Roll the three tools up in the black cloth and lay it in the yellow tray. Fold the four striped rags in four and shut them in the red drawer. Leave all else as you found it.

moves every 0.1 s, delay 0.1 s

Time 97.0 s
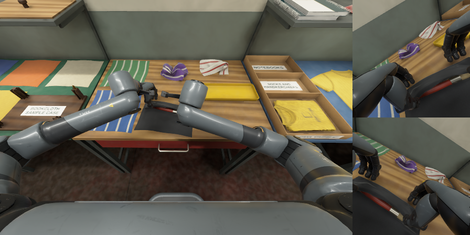C554 R507617352486599504524500597033t517523623i526572625m506573624r485573621e587595287 L471618359515599498485500401036t517479623i526427625m506426624r485427621e390580279 E500555

R498507501t500498501i500501500m500499500 L503505500t500500501i500501500m500502500
R499507500t500504500i500497500m500498500 L501506500t500497500i500502500
R499507500t500497501i500501501 L500506499t500502500i500499500m500502500
R500506500t500498500 L500506499
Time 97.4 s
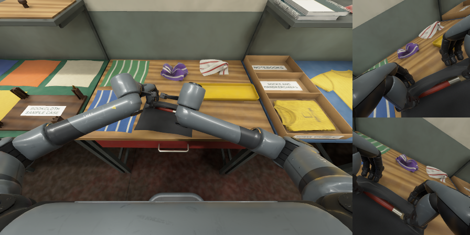C554 R506620353485599504525500597030t517525623i526570624m506572625r485572621e586596286 L472621359516599498486500401032t517477624i526429625m506427625r485427621e391581279 E500555

R500504499i500501500 L500505500i500499500
R500503500m500501500 L500503500
L500501500
hold
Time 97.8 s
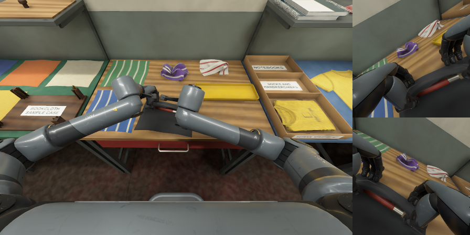C554 R506622353485599504525500597033t517522623i526571625m506572625r485572621e586596286 L472623359516599498486500401034t517478624i526428625m506428625r485427621e391582278 E500555

hold
Rt500502500m500499500r500498500 Lt500498500i500501500r500505500
Rt501508498i500496499m500497499 Lt500492499i500504500m500502500r501506500
Rt500502500i500499500m500499500 Lt500498500i500501500m500501500r500503500
Rt500507499i500496500m500498500r500495500 Lt500493498i500504499m500503499r500503500
Rt499498501i500500501r500498500 Lt501488497i499507498m500505499r500503500
